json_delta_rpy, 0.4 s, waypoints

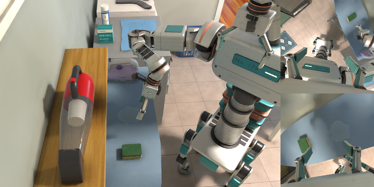R 491 -364 132, 27 -16 -95, -81 -57 -14, 120. L 341 -40 529, 0 0 -100, 0 -100 0, 144. Camera 1079 118 1033, -54 -44 -72, -64 76 1

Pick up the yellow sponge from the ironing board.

{"right": {"position": {"x": 99.5, "y": 76.8, "z": -25.1}, "rotation": {"roll": -5.6, "pitch": 2.8, "yaw": 7.6}, "grip": 0.81}, "left": {"position": {"x": -0.2, "y": -0.1, "z": 0.2}, "rotation": {"roll": -0.1, "pitch": 0.1, "yaw": 0.0}}}
